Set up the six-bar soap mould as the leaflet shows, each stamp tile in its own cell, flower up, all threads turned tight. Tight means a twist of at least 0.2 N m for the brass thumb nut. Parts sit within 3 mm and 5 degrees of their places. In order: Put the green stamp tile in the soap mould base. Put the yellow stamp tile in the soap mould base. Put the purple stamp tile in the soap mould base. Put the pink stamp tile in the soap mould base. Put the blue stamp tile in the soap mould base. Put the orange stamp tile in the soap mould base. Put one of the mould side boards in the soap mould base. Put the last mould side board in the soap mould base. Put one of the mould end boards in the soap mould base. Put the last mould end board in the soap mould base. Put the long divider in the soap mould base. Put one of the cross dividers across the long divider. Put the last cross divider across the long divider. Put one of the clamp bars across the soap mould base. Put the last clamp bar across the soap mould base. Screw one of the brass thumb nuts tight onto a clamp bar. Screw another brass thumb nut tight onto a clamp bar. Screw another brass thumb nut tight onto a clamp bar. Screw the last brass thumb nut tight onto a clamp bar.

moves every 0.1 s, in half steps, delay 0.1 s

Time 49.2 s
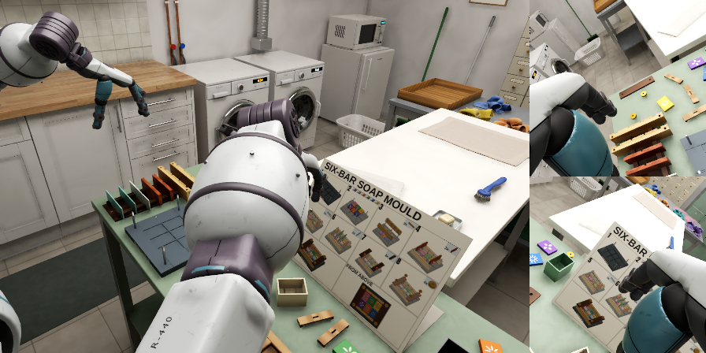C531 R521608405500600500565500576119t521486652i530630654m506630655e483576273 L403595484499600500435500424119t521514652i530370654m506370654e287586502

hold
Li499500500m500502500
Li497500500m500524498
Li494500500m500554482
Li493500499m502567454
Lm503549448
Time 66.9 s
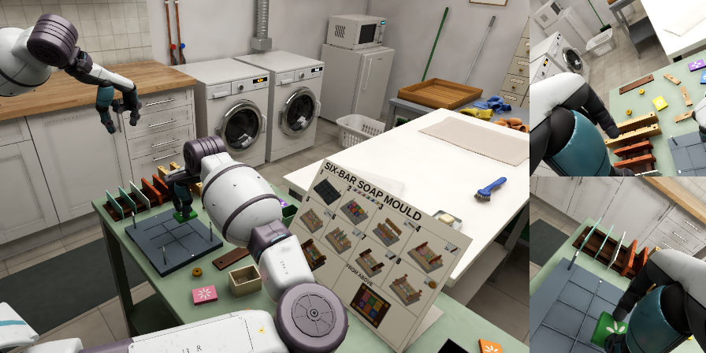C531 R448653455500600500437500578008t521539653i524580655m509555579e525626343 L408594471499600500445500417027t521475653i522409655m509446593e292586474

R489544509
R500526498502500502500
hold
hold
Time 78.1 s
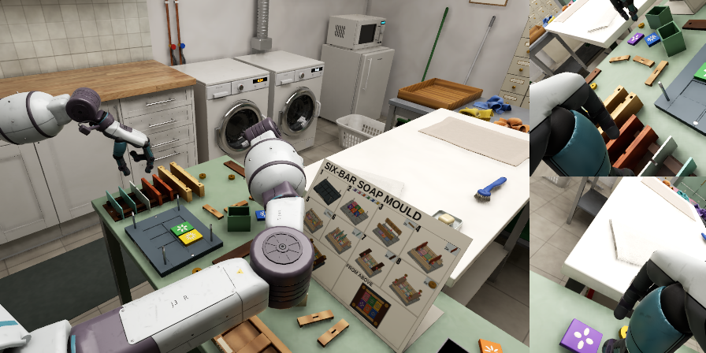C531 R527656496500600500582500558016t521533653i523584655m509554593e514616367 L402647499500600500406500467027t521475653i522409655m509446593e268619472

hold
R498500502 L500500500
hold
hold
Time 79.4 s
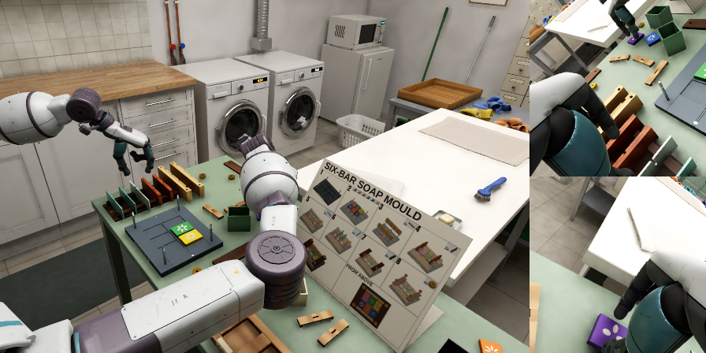C531 R524672502500600500582500558015t521533653i523583655m509554593e512624371 L402647499500600500406500467027t521475653i522409655m509446593e268619472

R500502500i500495500
Rt500503500i501495500
Ri501495500
Rt500498500i501494500
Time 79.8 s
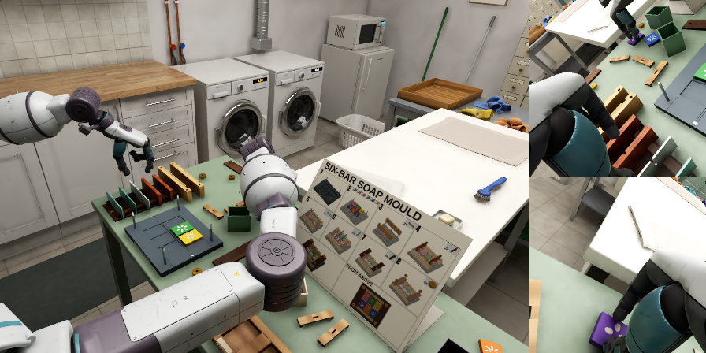C531 R524673502500600500582500558010t521536653i523579655m509554593e512624371 L402647499500600500406500467027t521475653i522409655m509446593e268619472

Ri500494500
Rt500503500i500497499
Rt501508499i501494498m500500498
Rt501513497i501491496m500499496
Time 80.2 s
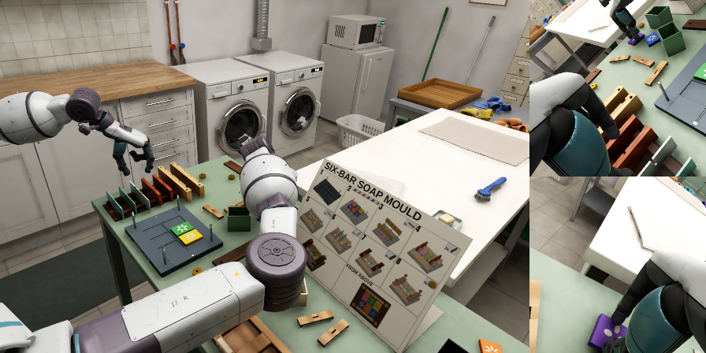C531 R524672502500600500582500558010t521534653i524574656m509554593e512624371 L402647499500600500406500467027t521475653i522409655m509446593e268619472

R500500500
R496482500m500500496
R486460495500494500500i502489497m500500496
R457446481500480500500m500500496
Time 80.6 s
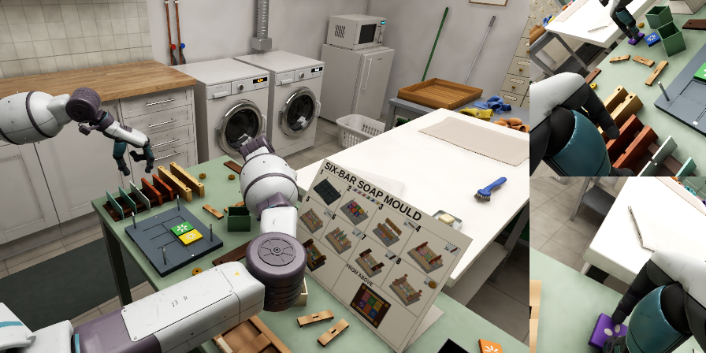C531 R523670502500600500581500558009t521536653i524576655m509554588e512622371 L402647499500600500406500467027t521475653i522409655m509446593e268619472

R428444465500464500500m500500496e523476459
R405448454500454500500e527480448
R395452449500448502500m500500496e525482450
R389460449498444502500
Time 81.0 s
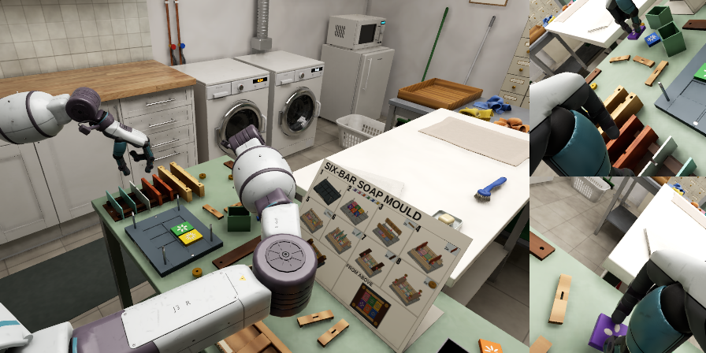C531 R509659495501600501566499575008t521536653i524576655m509554584e516619363 L402647499500600500406500467027t521475653i522409655m509446593e268618472

R387460451498444502500m500500497
R385470448498444504500m500501498e514498469
R385478447498444504500e512498473
R385486447498442502500e507506484
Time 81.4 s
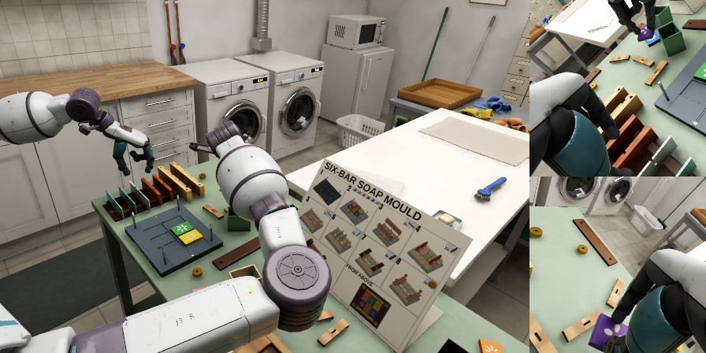C531 R484651485501600501529499596009t521536653i524576655m509554580e520617355 L402647499500600500406500467027t521475653i522409655m509446593e268618472

R381494446498442502500m500501499e505512492
R381506448498442504500e502516498
R383516448498442504500e500520504
R383520446498442504500e495524514
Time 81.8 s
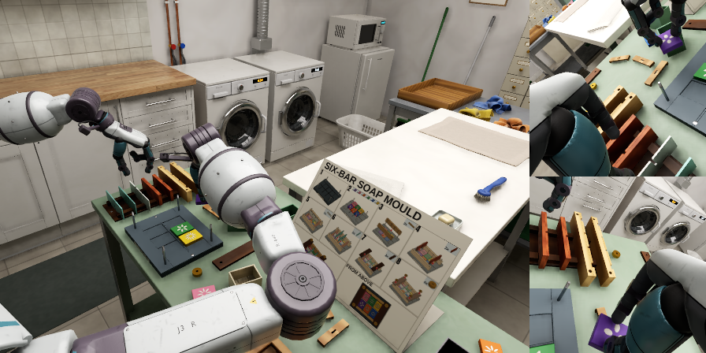C531 R456650472501600501481499598009t521536653i524576655m509556579e521620353 L402647499500600500406500467027t521475653i522409655m509446593e268618472

R385524447498442504500e493526520
R391528451498446502500e490528525
R405530458498454502500e488526527
R436536474498468502500
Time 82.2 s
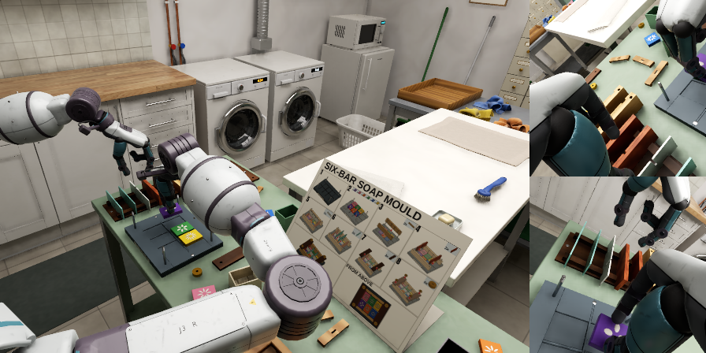C531 R431655461501600501443500582009t521536653i524576655m509556579e520625358 L402647499500600500406500467027t521475653i522409655m509446593e268618472

R467536488498484504500
R488526495498494504500
hold
hold
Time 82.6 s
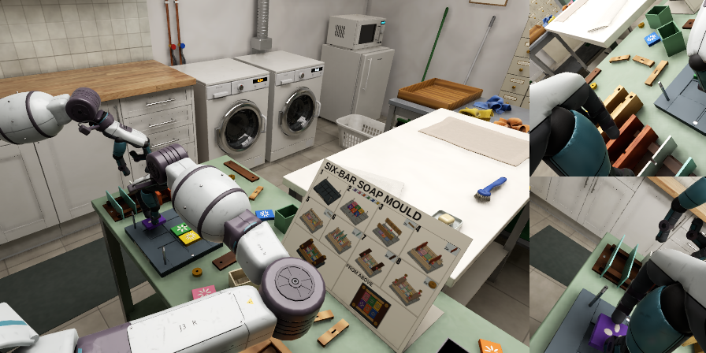C531 R425661458500600500435500576009t521536653i524576655m509556579e519629359 L402647499500600500406500467027t521475653i522409655m509446593e268618472

hold
R502518498500504502500
R504534498498508504500
R504536498
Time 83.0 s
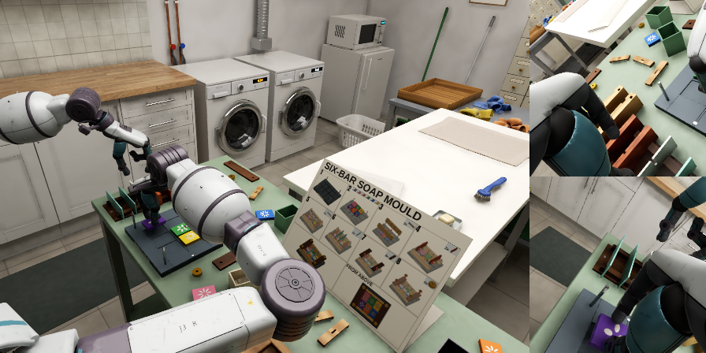C531 R425664458499600500436499577009t521536653i524576655m509556579e519631358 L402647499500600500406500467027t521475653i522409655m509446593e268618472

R500526498
hold
R498504500
hold
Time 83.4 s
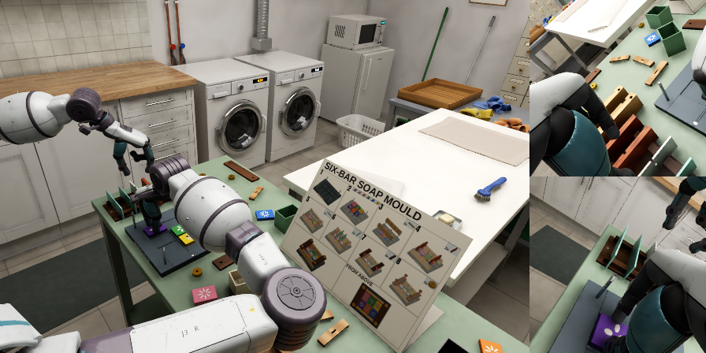C531 R425668458498600499437499578009t521536653i524576655m509556579e519633357 L402647499500600500406500467027t521475653i522409655m509446593e268618472

hold
R500500500i501489497 Lt500501500i500499500
Rt501508498i500493497m500500502
R500498502t501502499i499501499m500500505
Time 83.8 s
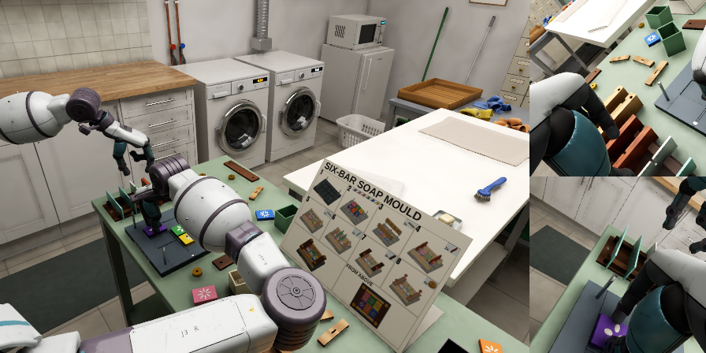C531 R425668458498600499437499578009t521536653i524576655m509556579e519633357 L402647499500600500406500467027t521475653i522409655m509446593e268618472

Rt501498500i499506500m499499512
Rt501497500i499507500m500499507
R502498500m500500504
R510486503502502500500m500500503e505486492
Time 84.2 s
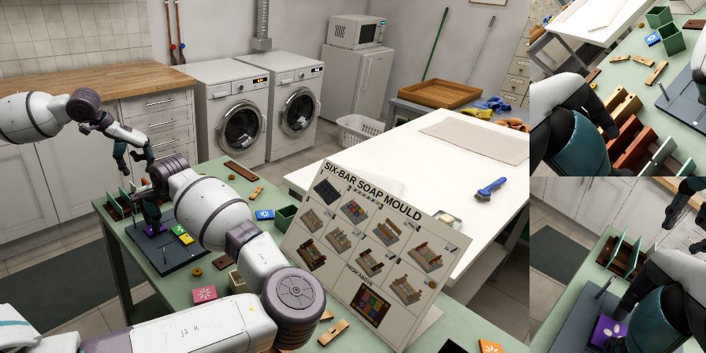C531 R425668458498600499437499578014t521534653i523582655m509555588e519633358 L402647499500600500406500467028t521475653i522408655m509446593e268618472

R524472508502504500500
R553462515500508500500m500500503
R581460525498512500500t500499500m500500502
R600458533500516500500m500500502
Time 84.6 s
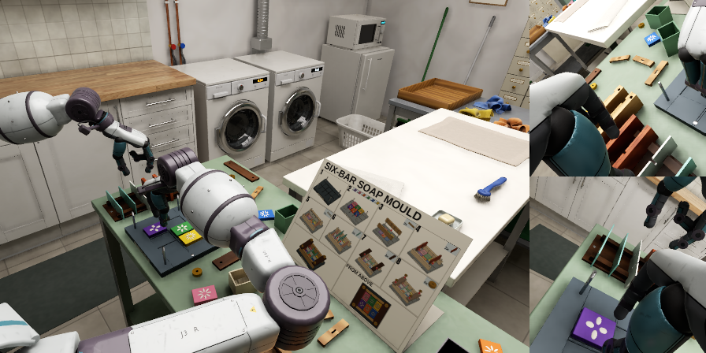C531 R433662460498600500441499581015t521533653i523583655m509554591e520630355 L402647499500600500406500467028t521475653i522408655m509446593e268618472

R606456535500516498500e510476477 L502500498
R610458537500516498500e507474482 L511502483
R612462537500518498500e507480482 L524504463
R614476537500518498500e505488486 L544508441
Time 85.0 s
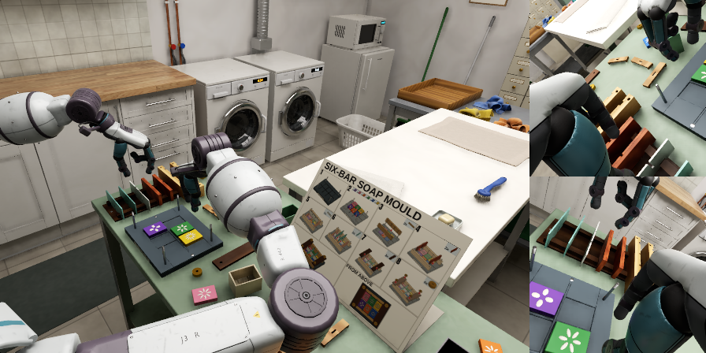C531 R457653468498600500451499587016t521532653i523583655m509554593e523625350 L403647497500600500406500467028t521475653i522408655m509446593e268618472

R616484538500518498500e503490492 L559508422
R618496538500518498500e503496492 L568510408
R618504538500518498500e500500500 L572510402
R616514538502518498500e500504502 L575510399
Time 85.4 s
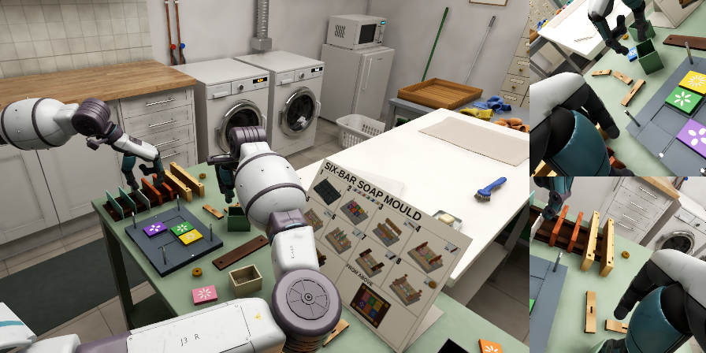C531 R486650477498600499465500594016t521532653i523583655m509554593e523624348 L419649476500600500406500467028t521475653i522408655m509446593e281616478

R614522537502518498500e497508508 L575512399
R606524535500518496500e495510512 L573512398500502500500
R594522532502516496500e495506516 L573510398
R569520524502512496500e497500508 L573512398
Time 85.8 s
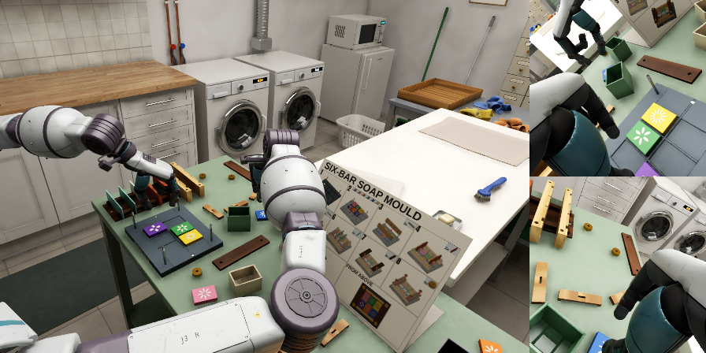C531 R507654483498600499476500597016t521532653i523583655m509554593e523625350 L433651457500600500406500467028t521475653i522408655m509446593e296613482

R545512517502508498500e497500508 L573510398
R524506508 L573510398
R508502503 L573508398e622484498
L573512396e627484490
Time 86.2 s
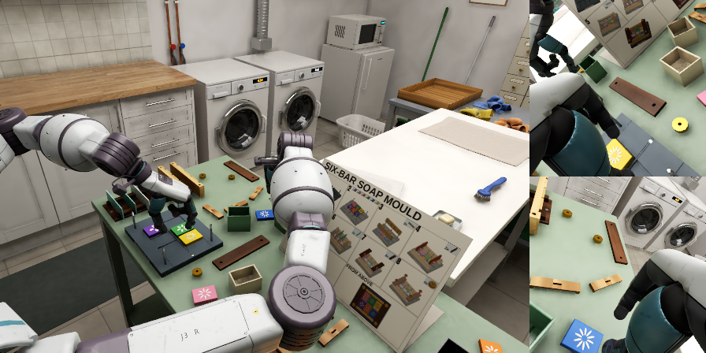C531 R516656486499600500480499598016t521532653i523583655m509554593e522626352 L449654435499600500406500467028t521475653i522408655m509446593e321610484

L573510398e627484482
L568510406e620490478
L562510416e606492475
L546508437e580494477
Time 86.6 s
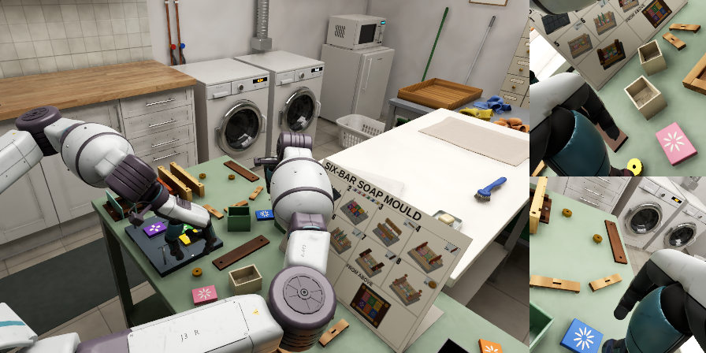C531 R516657486499600501480499598016t521532653i523583655m509554593e522626352 L464656413499600500406499467028t521475653i522408655m509446593e348607481

L529504458
L513502479
hold
hold
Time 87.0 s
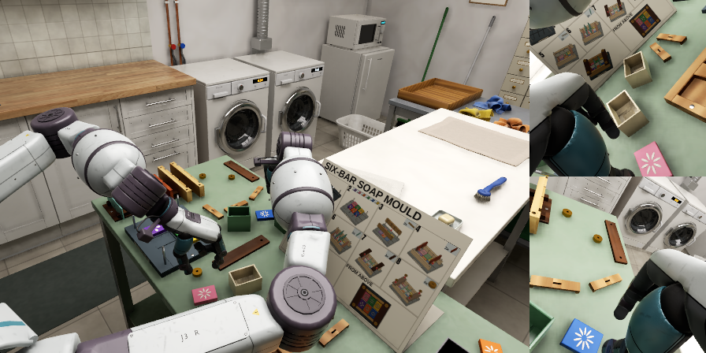C531 R515656486499600501480499598016t521532653i523583655m509554593e522626352 L470657405500600500406500467028t521475653i522408655m509446593e361606477

hold
L503514492
L505532484
L508552476
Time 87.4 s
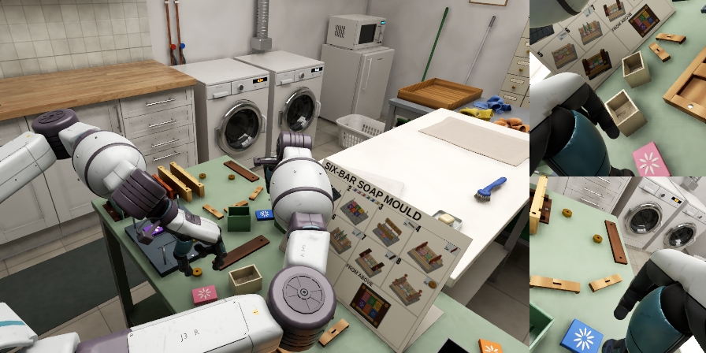C531 R515656486499600501480499598016t521532653i523583655m509554593e522626352 L470660404500600500406500467028t521475653i522408655m509446593e363608477

L510562473e528528494
R500500500 L507558480
L503540492t500498500i500502500
L500522498t500495500i500505500
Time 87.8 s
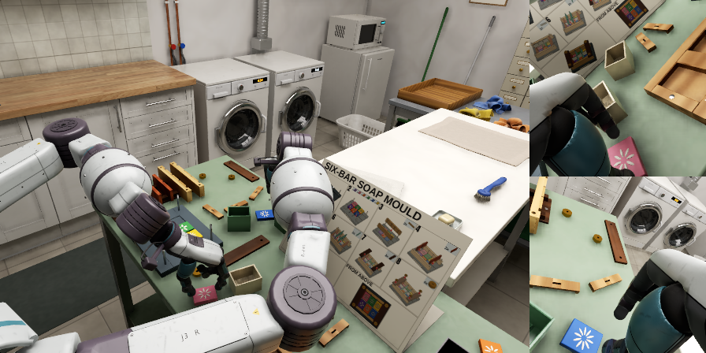C531 R516656486499600501480499598016t521532653i523583655m509554593e522626352 L472671400500600500406500467028t521475653i522408655m509446593e367613476

L500510500
Lt500496500i501506500
Lt500496500i501506500
Lt500496500i501506500
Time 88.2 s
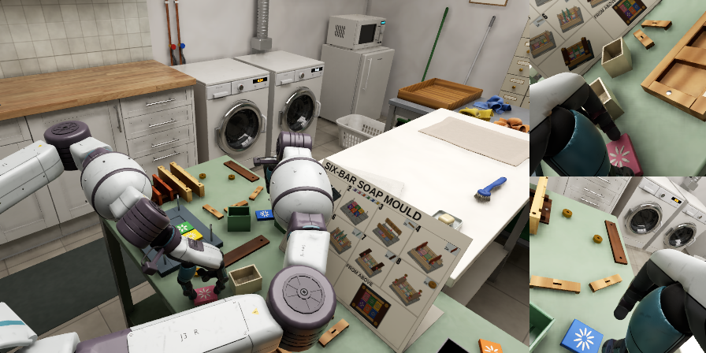C531 R515656486499600501480499598016t521532653i523583655m509554593e522626352 L472673400500600500406500467022t521472653i522413655m509446593e367615476

Lt500495500i500506500
Lt501500500i500507500
Lt500498499i500504499
Lt501494499i501507498m500500498
Lt501488498i502510497m500501496
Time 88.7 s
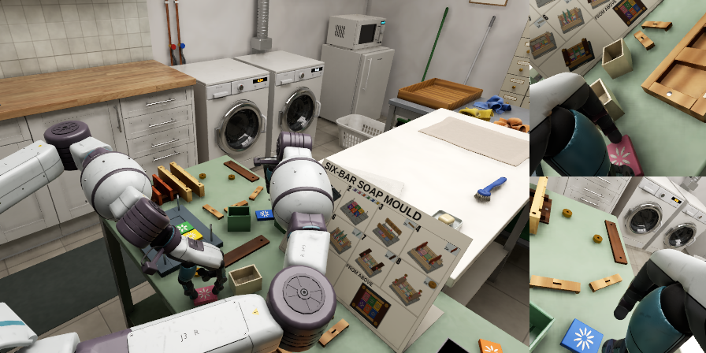C531 R515656486499600501480499598016t521532653i523583655m509554593e522626352 L472673400500600500406500467020t521472653i523417655m509446593e367615476

L498502502t501487498i502512497
L495490510m500500496
L491474521500498500500m500500496
L479460547500492500500m500500496e455472513
